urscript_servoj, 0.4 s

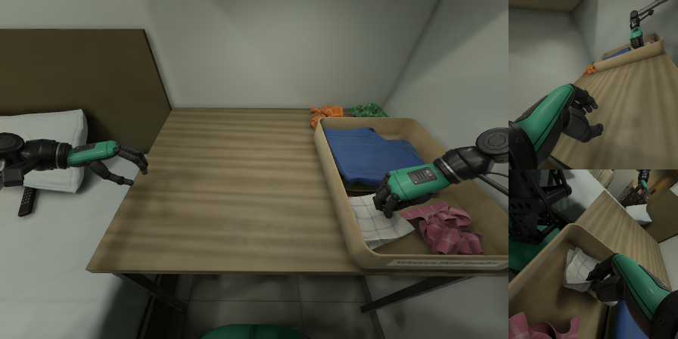R joints 18 76 -16 104 107 -77 -75, 403 -339 844, -1 -6 -100, 4 100 -6, 0, tips 10 52 119, 24 54 125, 3 61 127, -13 52 122, -27 53 109. L joints 21 49 2 86 108 -80 -57, 489 311 880, 2 -48 -88, -52 75 -42, 31, tips 15 -23 124, 21 -70 125, 4 -70 125, -13 -71 122, -27 -72 109. Torso joints 225. Base. Head 0 39. Camera 149 0 1274, 68 0 -74, 0 -100 0
servoj([0.3143, 1.3203, -0.2800, 1.8093, 1.8695, -1.3479, -1.3027]) # right
rq_move(255) # right
set_thumb([0.010, 0.052, 0.119]) # right
set_index([0.024, 0.054, 0.125]) # right
set_middle([0.003, 0.061, 0.127]) # right
set_ring([-0.013, 0.052, 0.122]) # right
set_little([-0.027, 0.053, 0.109]) # right
servoj([0.3609, 0.8580, 0.0319, 1.4999, 1.8891, -1.3980, -0.9940]) # left
rq_move(172) # left
set_thumb([0.015, -0.023, 0.124]) # left
set_index([0.021, -0.070, 0.125]) # left
set_middle([0.004, -0.070, 0.125]) # left
set_ring([-0.013, -0.071, 0.122]) # left
set_little([-0.027, -0.072, 0.109]) # left
set_torso([0.225])
set_base([0.000, 0.000, 0.0000])
set_head([-0.0003, 0.6802])

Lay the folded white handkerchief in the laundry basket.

servoj([0.2713, 1.3159, -0.2785, 1.7195, 1.8760, -1.3410, -1.4103]) # right
set_thumb([0.019, 0.074, 0.106]) # right
set_index([0.020, 0.036, 0.116]) # right
set_middle([0.005, 0.048, 0.120]) # right
set_little([-0.027, 0.054, 0.109]) # right
rq_move(171) # left
set_thumb([0.015, -0.024, 0.124]) # left
set_base([0.000, 0.000, -0.0001])
